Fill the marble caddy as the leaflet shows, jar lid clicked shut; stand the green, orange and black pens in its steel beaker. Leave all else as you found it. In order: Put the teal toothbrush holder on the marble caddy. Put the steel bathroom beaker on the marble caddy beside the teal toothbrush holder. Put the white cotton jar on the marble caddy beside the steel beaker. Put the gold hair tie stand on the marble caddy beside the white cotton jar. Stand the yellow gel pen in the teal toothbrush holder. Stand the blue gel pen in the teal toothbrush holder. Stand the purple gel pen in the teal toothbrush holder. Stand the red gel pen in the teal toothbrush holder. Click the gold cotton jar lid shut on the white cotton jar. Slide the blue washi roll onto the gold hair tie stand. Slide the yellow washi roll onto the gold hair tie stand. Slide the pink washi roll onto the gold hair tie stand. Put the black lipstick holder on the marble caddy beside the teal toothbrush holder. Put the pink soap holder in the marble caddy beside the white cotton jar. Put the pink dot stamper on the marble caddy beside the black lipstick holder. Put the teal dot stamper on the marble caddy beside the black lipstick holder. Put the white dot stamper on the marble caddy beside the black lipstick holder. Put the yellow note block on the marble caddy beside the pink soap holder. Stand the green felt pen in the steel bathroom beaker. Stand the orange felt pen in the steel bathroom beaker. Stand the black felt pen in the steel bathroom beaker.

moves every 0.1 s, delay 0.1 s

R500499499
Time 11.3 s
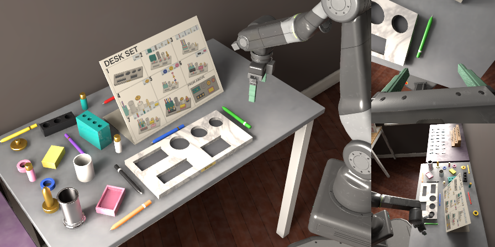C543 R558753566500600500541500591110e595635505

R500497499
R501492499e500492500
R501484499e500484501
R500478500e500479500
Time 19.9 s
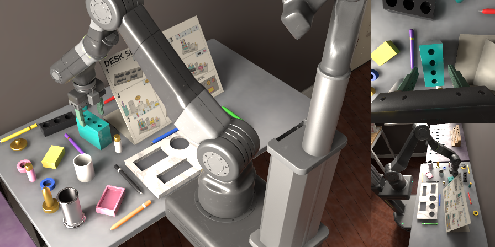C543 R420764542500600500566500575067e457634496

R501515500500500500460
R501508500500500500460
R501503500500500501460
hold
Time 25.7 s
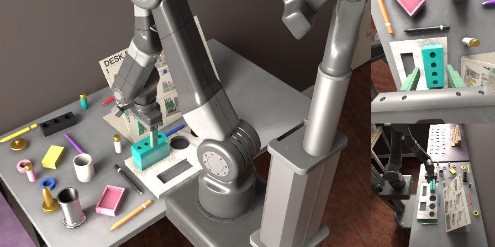C543 R465753508499600500438500578059e484609475

R459488456499501500500
R457492454499501500500
R457495454499501500500
R457496454499502500500
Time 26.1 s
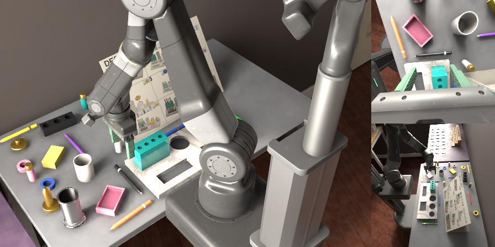C543 R446748490500600500439500579077e480608462

R457497454
R458499454500501500500
R459500456
R465501462499501501500
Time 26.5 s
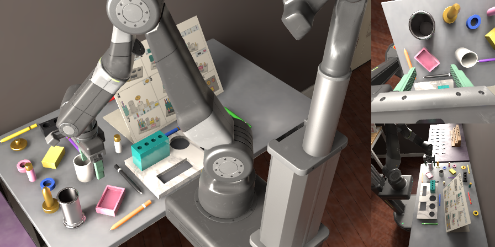C543 R428747470501600501440500580077e473611451

R472503471
R482504481
R489505488
hold
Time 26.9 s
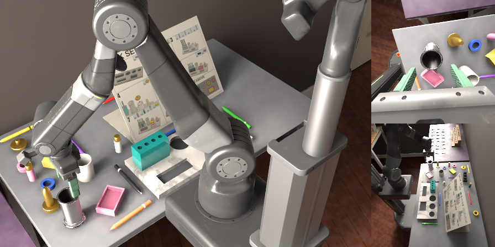C543 R417748458500600500441500581077e468614446

hold
R501499500
hold
hold
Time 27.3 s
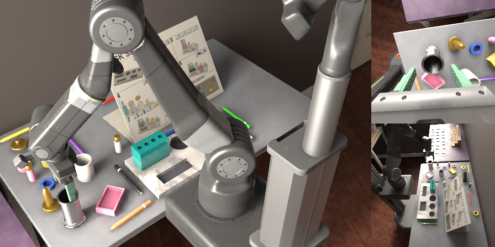C543 R416749457500600500441500581077e468614446

hold
R501507501500501500500
R501515501
R501523500
R502526500
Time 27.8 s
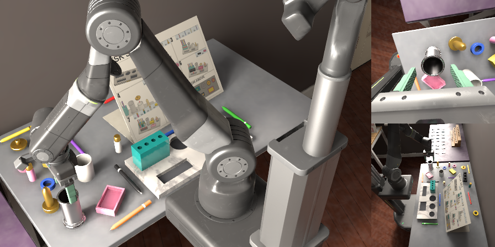C543 R416754457500600500442500581077e463617446

R502522501
R501514501501500500460
R501507500501500500460
R501504500500500500460
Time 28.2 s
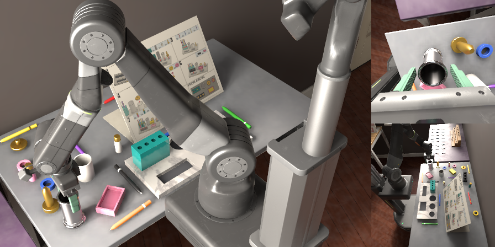C543 R416762458500600501442500581077e457622445

hold
R500500500500500500460
R501499500500500500490
R501499500500500500490
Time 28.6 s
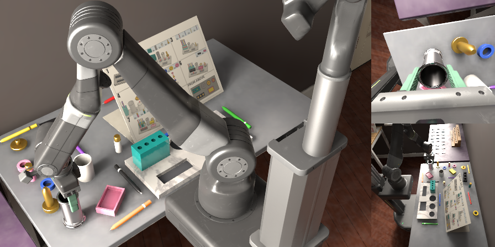C543 R416763458501600501442500581058e457622445

R501499500500500500490
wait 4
R501492500
R501484501
R503471503
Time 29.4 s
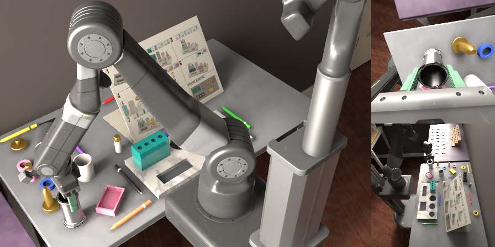C543 R416761457501600501442500581058e459620445

R508460506
R518456516
R528460527500499500500
R537471535
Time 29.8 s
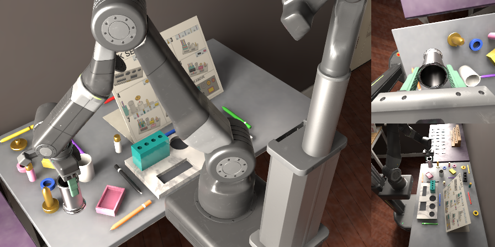C543 R421744463500600501442500581058e476609450

R542482540500499500500
R544488543
R545490544
R545491544
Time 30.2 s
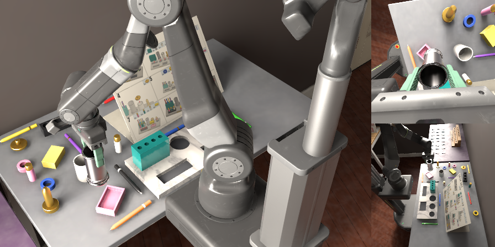C543 R439737480500600500441500580058e491604457

R545491544500499500500
R545490544
R545490544501499499500
R545491543
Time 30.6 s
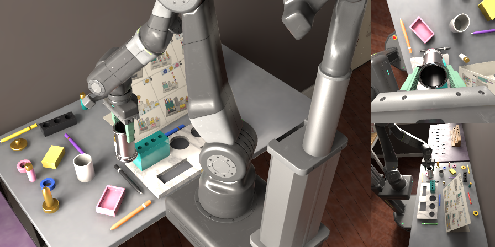C543 R459733499499600499440500580058e503601462

R545491543501499499500
R545492544
R544494544501499499500
R541504540
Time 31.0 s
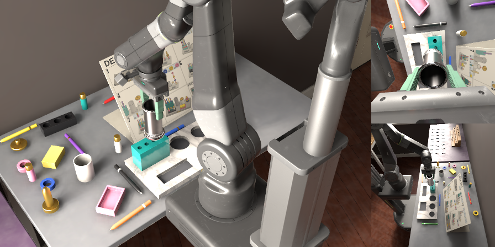C543 R478729518500600500439500579058e509601466

R535518535
R524535524
R513547514501499500500
R506546505
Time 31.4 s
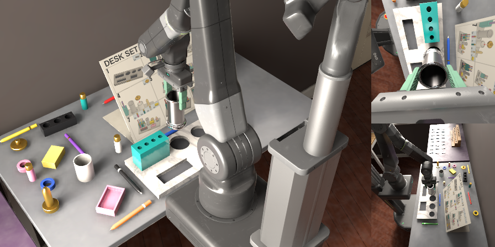C543 R491739530500600500438500579058e503605483

R502539501
R500527499
R500517499
R500508499
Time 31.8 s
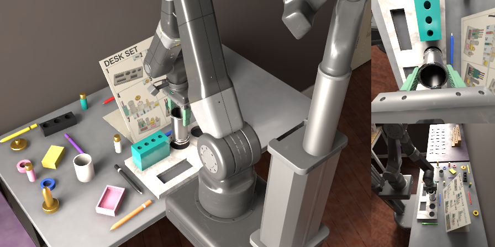C543 R492755531500600501438500578058e496612494

hold
hold
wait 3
R499499499
hold
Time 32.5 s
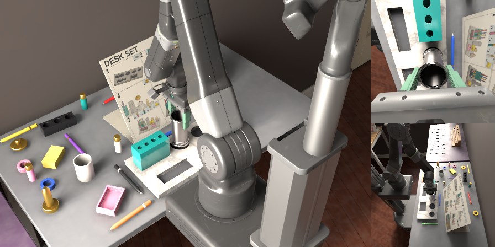C543 R492756531500600501438499578058e495612495

hold
hold
R501500499
R501502499499500500500
R501503499
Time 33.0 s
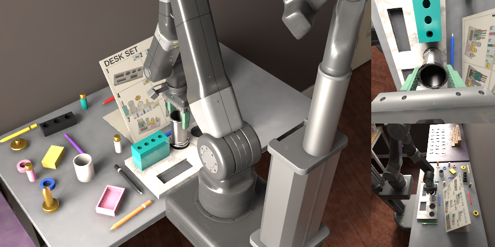C543 R492756531500600501438500578058e495612496

R501504499
R501504499
R500505499
R500505499
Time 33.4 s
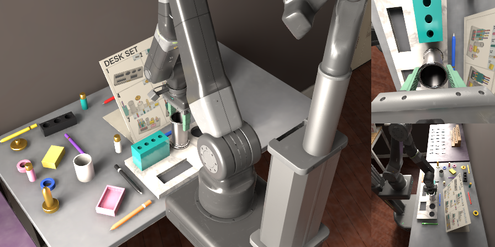C543 R492758531500600500438500578058e494614498

R500505499
R500504500500500500510
R500502500
R501501499
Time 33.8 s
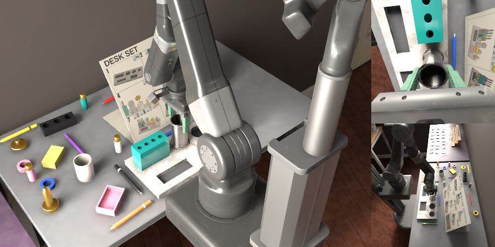C543 R492761531500600500438500578058e493615499

hold
hold
hold
hold
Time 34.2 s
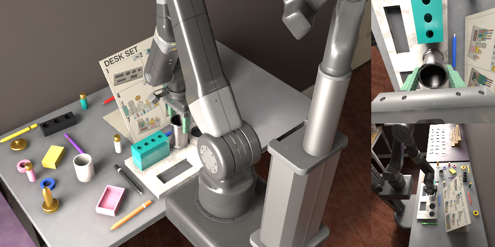C543 R492761531500600500438500578058e493615499

hold
hold
hold
R500493499
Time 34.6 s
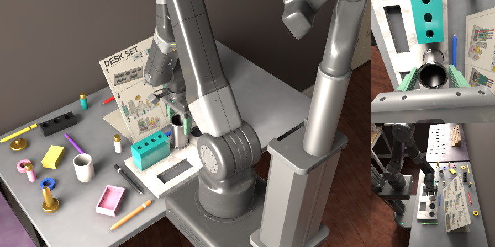C543 R492761531500600500438500578068e493615500

R500485499
R499478499
R496475498
R484480492
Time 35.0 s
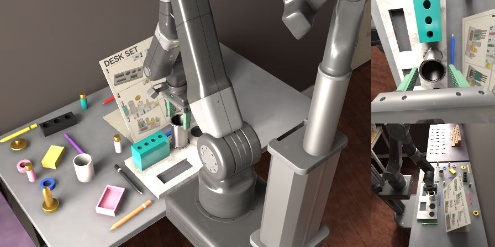C543 R491753531500600500438500578068e497610492

R470488486
R457494481
R449497478500501500505
R446499477
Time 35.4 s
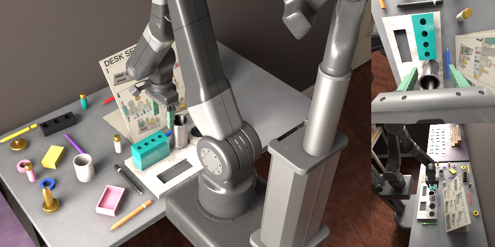C543 R474749524501600500438500579068e491609483

R446500477500501500500
R445500476500501501500
R445501476500501501500
R445503477499502501500
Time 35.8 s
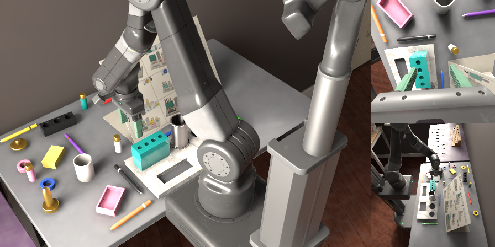C543 R450749513501600501439500580073e480611477

R446504477
R448507477500501501500
R452509479500501501500
R460512483
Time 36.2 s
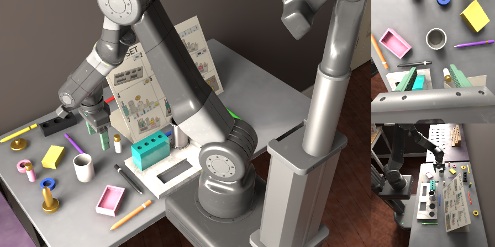C543 R427752504501600501441500581073e467617471

R470515488
R483514493
R493511497
R499505499
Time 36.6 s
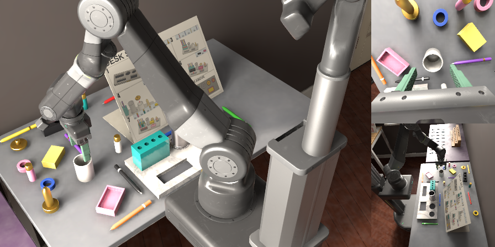C543 R418758500501600500441500581073e459622471

hold
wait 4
R502499500
R503499500
hold
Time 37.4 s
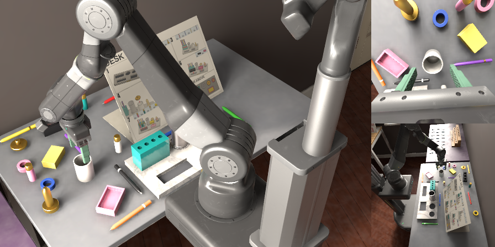C543 R418758500500600500441500581073e459622471

hold
hold
R501507500
R501516500500501500500
R501523500
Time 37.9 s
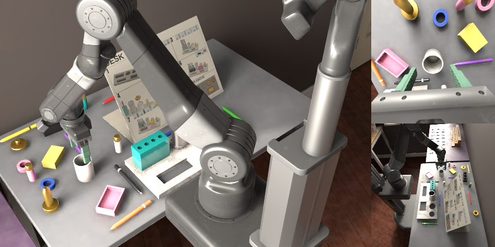C543 R418761500500600500441500581073e457624471

R501526500
R502522500
R502514500500500501460
R502507499500500501460
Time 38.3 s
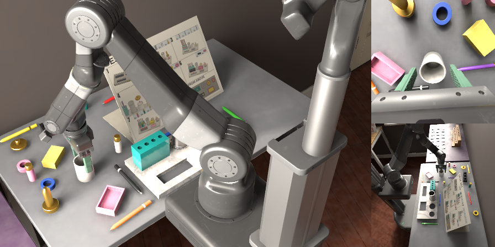C543 R418771500500600500442500581073e451630473

R501504499500500500460
R501501500500500500460
R501500500500500500490
R501500500500500500490
